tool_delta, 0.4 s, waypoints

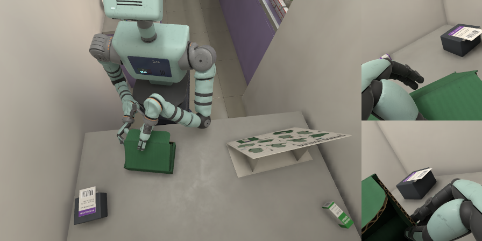R -304 811 259, 47 27 -84, -87 0 -49, 4, tips 13 27 105, 18 44 106, 3 43 105. L -217 734 256, -42 91 -2, 1 3 100, 75, tips 13 5 105, 18 -82 105, 3 -82 106. Base. Camera 1713, -3 90 43, 100 4 0

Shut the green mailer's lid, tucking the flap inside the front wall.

R500500500500500500496t501507498i499495498m500500500 L495507524489500506499t500499500i500500500m500499500 B500500500
